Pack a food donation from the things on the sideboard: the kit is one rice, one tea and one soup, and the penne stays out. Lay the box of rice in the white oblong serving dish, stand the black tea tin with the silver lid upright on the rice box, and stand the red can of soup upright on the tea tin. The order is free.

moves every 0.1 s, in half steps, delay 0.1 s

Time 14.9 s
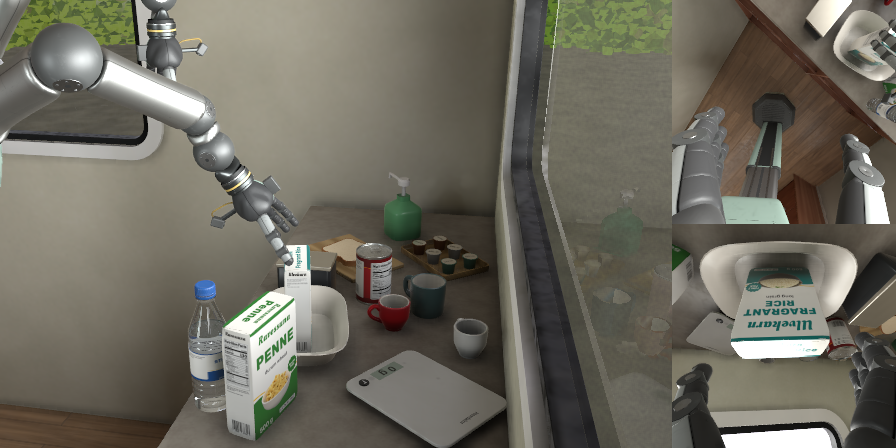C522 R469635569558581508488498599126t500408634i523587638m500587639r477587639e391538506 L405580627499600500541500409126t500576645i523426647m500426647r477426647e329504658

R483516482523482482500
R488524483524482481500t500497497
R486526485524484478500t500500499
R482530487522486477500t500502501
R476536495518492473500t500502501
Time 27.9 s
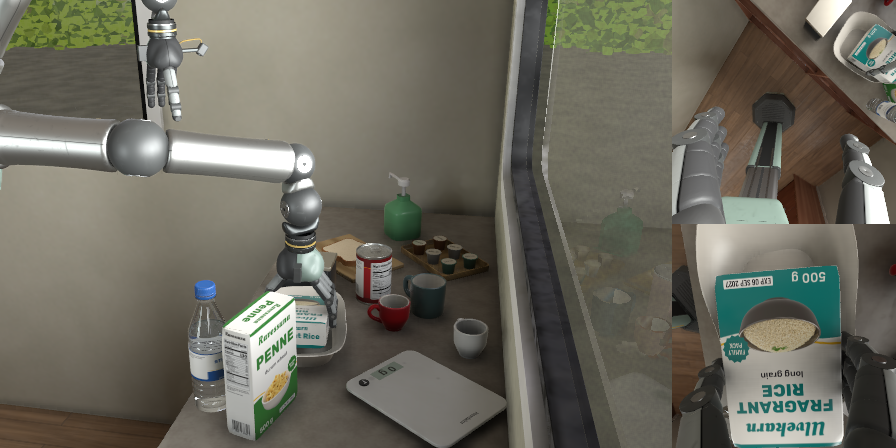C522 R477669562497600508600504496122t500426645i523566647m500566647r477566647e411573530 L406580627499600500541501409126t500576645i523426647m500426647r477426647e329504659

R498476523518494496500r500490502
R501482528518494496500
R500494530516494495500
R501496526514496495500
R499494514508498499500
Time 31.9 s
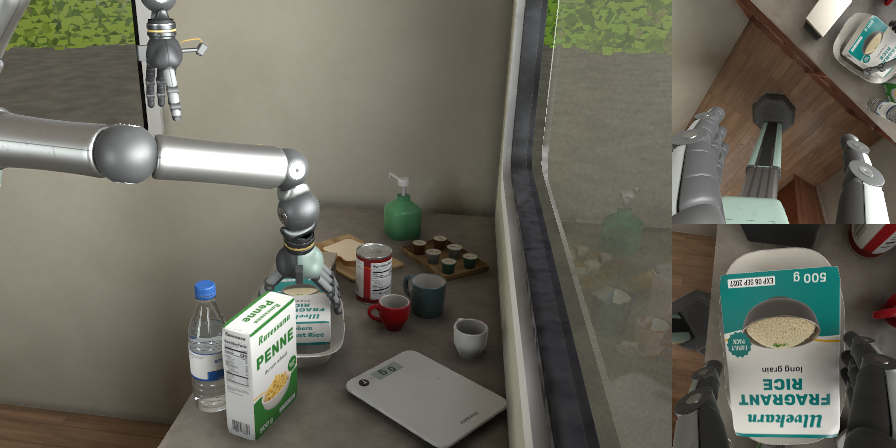C522 R477665569498596528600501505126t500416640i523578644m500578644r477580643e409575524 L406580627499600500541501409126t500576645i523426647m500426647r477426647e329504659

R496434502495482496500t500496497m500507496r500505496
R498454513492476494500t500499500
R499476522490470493500t500501501
R498492526489466492500
R498498529489466492500
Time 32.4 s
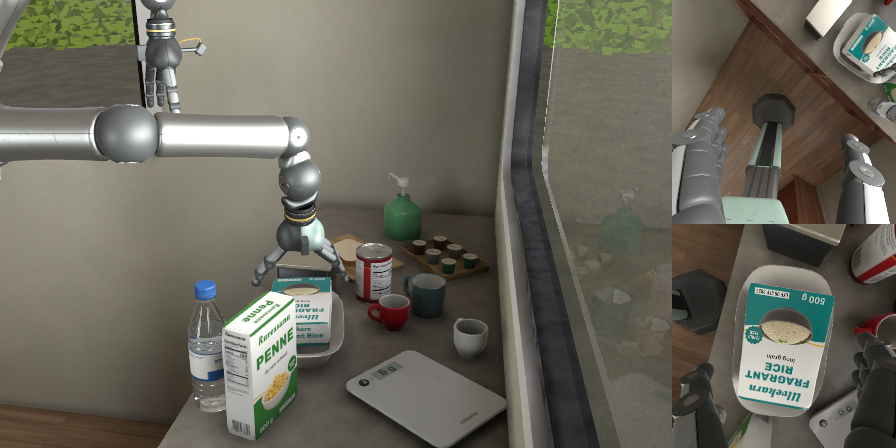C522 R477656572497598520595496531126t500412637i523585640m500585640r477585639e411568529 L405580627499600500541501409126t500576645i523426647m500426647r477426647e329504659

R498502529490466490500
R497504530490466490500
R496504535490466490500
R496502539492468491500e507490543
R495498544490468493500
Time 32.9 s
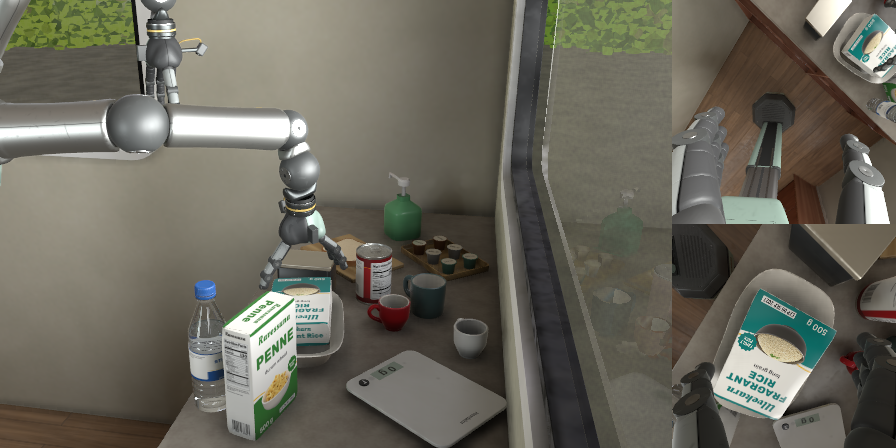C522 R478657581500599511580493560126t500413638i523585640m500585640r477585639e413566538 L405580627499600500541501409126t500576645i523426647m500426647r477426647e329504659

R495496549490466493500
R495496554492466494500
R493494555493466492500
R490490563493466492500
R489486567492466494500
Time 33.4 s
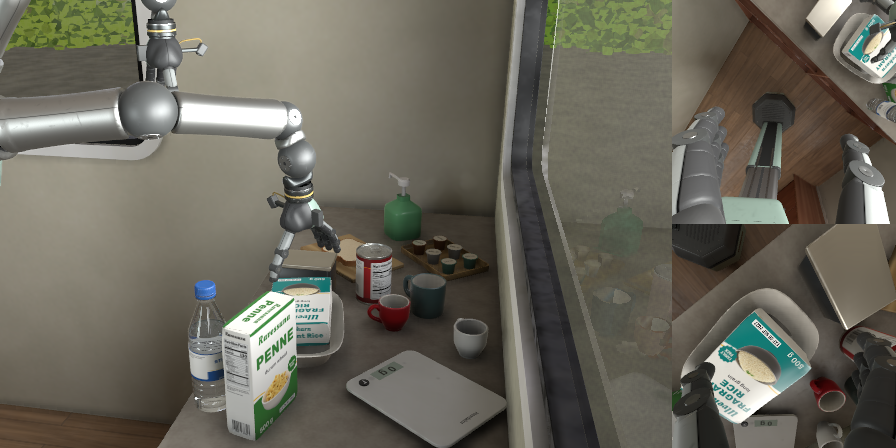C522 R477656596504600504556494582126t500413638i523585640m500585640r477585639e414563550 L405580627499600500541501409126t500576645i523426647m500426647r477426647e329504659

R488482576492466494500
R487482580494466495500
R488484579494466495500
R489486574494468495500
R489492567495472496500
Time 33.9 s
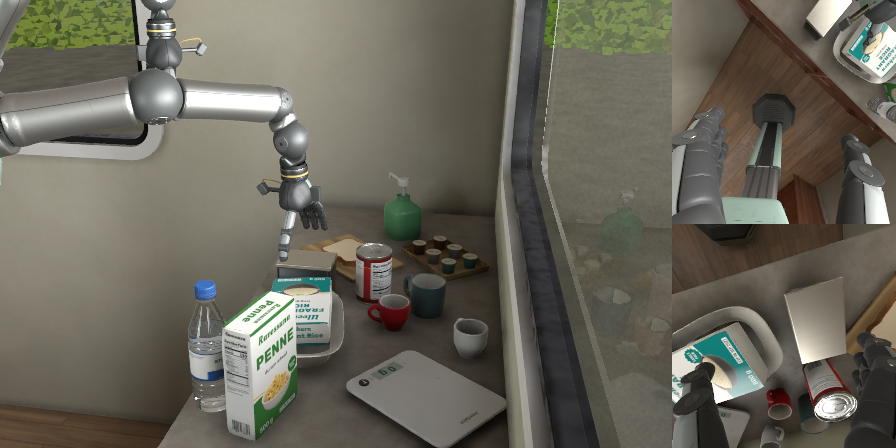C522 R475653615507600500530498595126t500413638i523585640m500585640r477585639e412561570 L405580627499600500541501409126t500576645i523426647m500426647r477426647e329504659

R491500556495478496500e482508574
R494514535497484498500
R497524518498492499500
R498520503
hold
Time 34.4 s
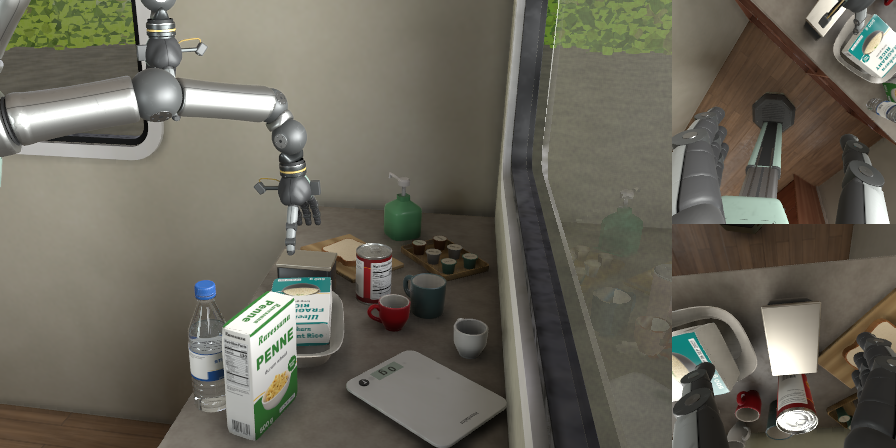C522 R475656624508600499518500598126t500413638i523585640m500585640r477585639e409564581 L405580627499600500541501409126t500576645i523426647m500426647r477426647e329504658

hold
hold
hold
hold
R494504501498500496500t500504502i500496502m500497502r500498502 L488504516
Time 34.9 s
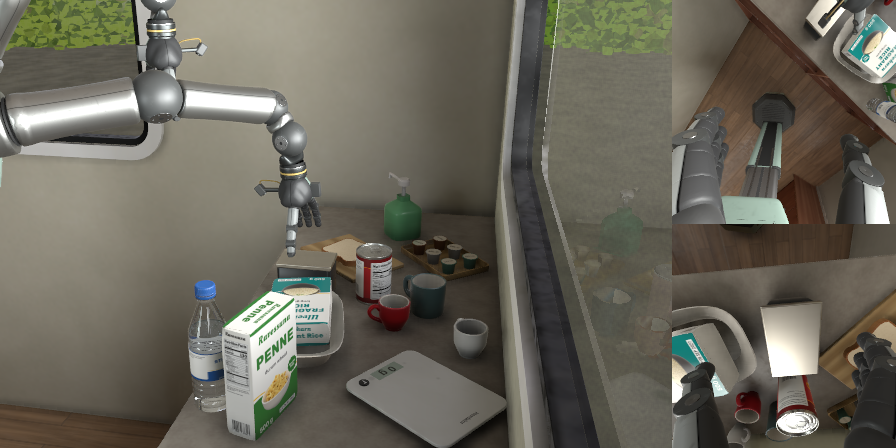C522 R475656624508600499518500598126t500413638i523585640m500585640r477585639e409564580 L405580627499600500541501409126t500576645i523426647m500426647r477426647e329504658

R495510504498500493500t500507504i500493504m500493504r500494504 L480510533
R495514506499500492500t500510506i500490506m500490506r500491506 L471512548
R496514509499498492500t500509506i500490505m500489505r500489506 L467514558
R497518508497500490500t500509504i500490503m500489503r500488504 L462518564
R496522505497500488500t500510502i500490501m500490501r500488502 L461520566
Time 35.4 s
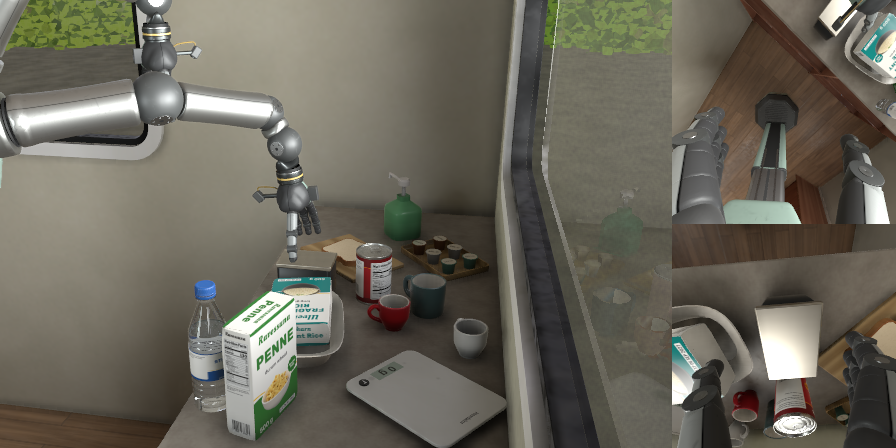C522 R475661625515599497518500598126t500423644i523573646m500572646r477574646e410565579 L399584639499600500541500409126t500576645i523426647m500426647r477426647e324502672

R498524503498500489500t500508501i500490500m500490500r500489500e502522501 L463518562
R500526503499500492500i500490500m500490500r500490500e502530504 L465518556
R499528502499500494500t500504500i500495500m500495500r500495500 L470516550
R499526502499500494500t500506500i500495500m500495500r500495500 L475512544e492506541
R499524502t500509500i500496500m500496500r500496500 L478510536e500512540
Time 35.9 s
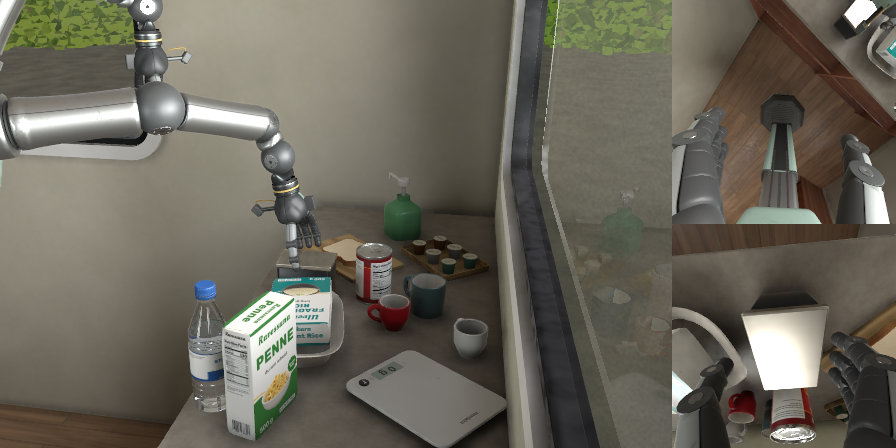C522 R475668626522597496518500598109t500433645i523560647m500560647r477560647e411570578 L391589654499600500541500409126t500576645i523426647m500426647r477426647e318502686

R499522502500498497500t500506500i500498500m500498500r500499500 L482508527
R500520500t500508502i500494501m500494501r500495501 L488504516
R500518497t500500499i500499500m500499500r500498500
R501516496t500502499r500499500
R498516496t500503500i500498500m500499500r500499500
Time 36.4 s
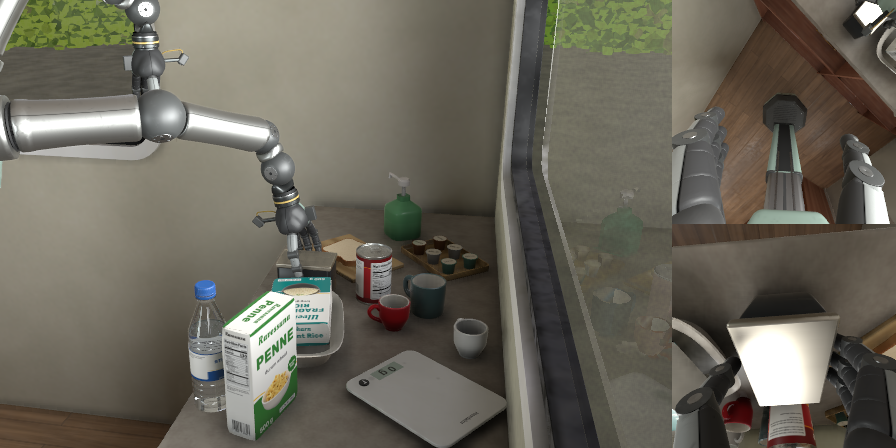C522 R476674626524597496517500599098t500440645i523556647m500556647r477556647e410574579 L388590658499600500541500409126t500576645i523426647m500426647r477426647e317503690

R498516499t500513501i500493500m500494500r500494500
R500512500t500501500i500501500m500501500r500501500
R497510500t500499499i500503500
R497510498
R497506498
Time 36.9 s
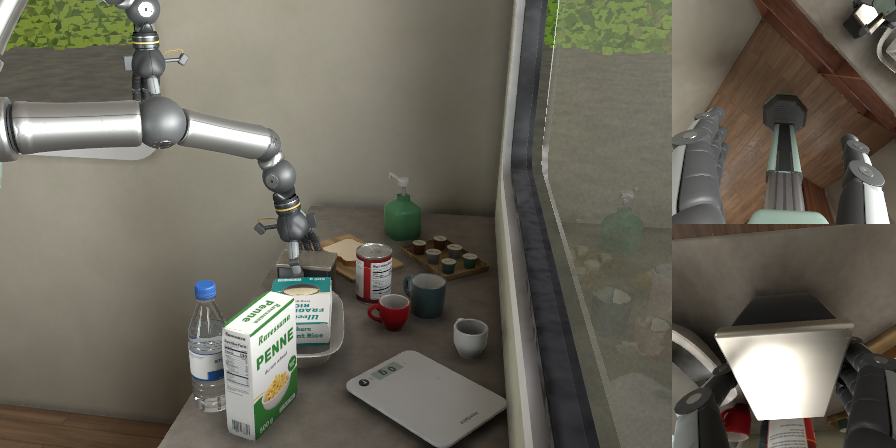C522 R477678626524597496517500599095t500443645i523556647m500556647r477556647e410577581 L389590658499600500541500409126t500576645i523426647m500426647r477426647e317503689

hold
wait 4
R497498498 L494498498
R498498496
hold
L497498500
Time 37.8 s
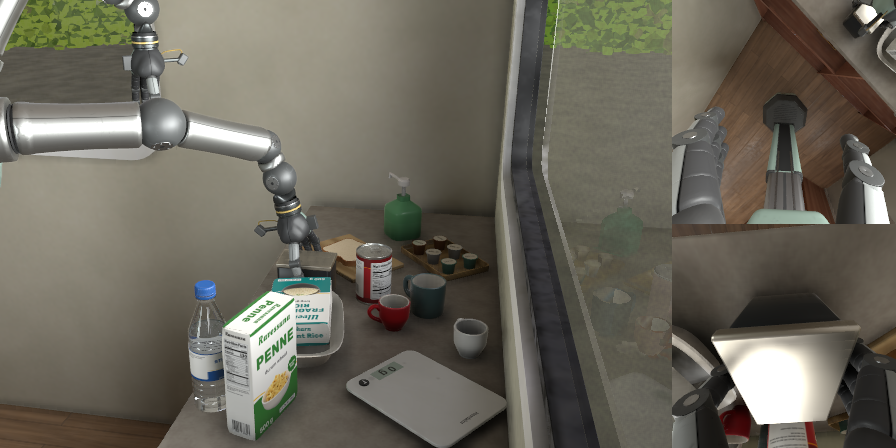C522 R477679626524597496517500599096t500442645i523556647m500556647r477556647e410578581 L388590658499600500541500409126t500576645i523426647m500426647r477426647e316503690

hold
Rt500503500i500499500m500499500r500499500
Rt500506500i500496500m500495500r500496500
hold
Ri500495500m500495500r500496500
Ri500495500m500501500r500496500
Ri500495500m500501500r500496500
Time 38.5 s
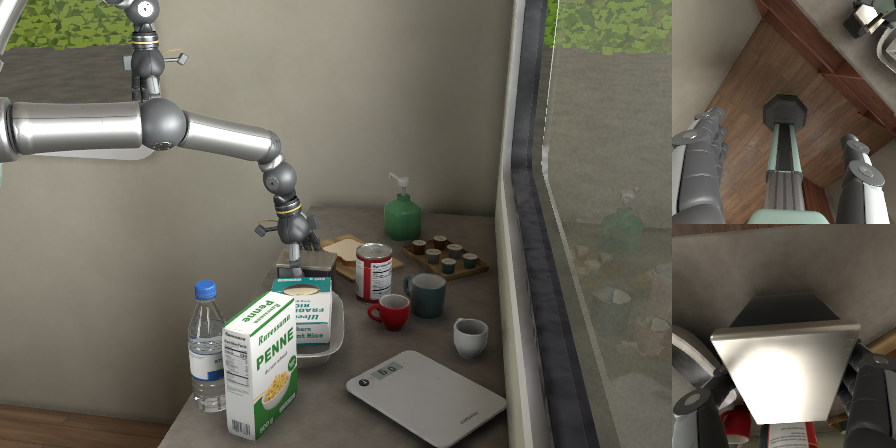C522 R477679626524597496517500599087t500447645i523552647m500552647r477552647e410578581 L388590658499600500541500409126t500576645i523426647m500426647r477426647e316503690

Rt500502500i500499500r500496500
Rt500503500i500501500r500496500
Rt500503500r500496500
Rt500503500r500501500
Rt500501500
Rt500505500i500496500m500497500r500497500
